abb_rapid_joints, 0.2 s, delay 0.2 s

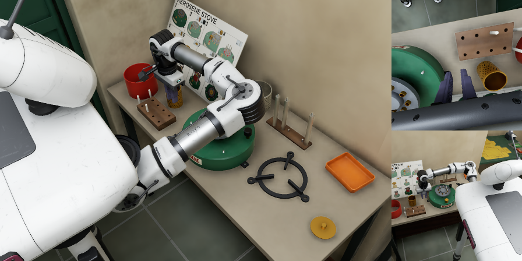R joints 12 104 -86 111 -75 89 -88, 564 322 928, 1 0 -100, -12 99 0, 17. Torso joints 579. Base. Camera 152 -546 1773, 34 59 -73, 82 -56 -8
MoveAbsJ [12.1,104.5,-86.0,111.1,-75.4,88.6,-87.5], vmax, fine, tool0;
g_MoveTo 17.0;
Set_torso [579.3];
Set_base [0.0,0.0,0.0];

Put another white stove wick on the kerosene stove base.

MoveAbsJ [-1.5,104.4,-89.2,106.0,-76.3,86.8,-76.8], vmax, fine, tool0;
Set_base [-0.2,0.2,0.0];
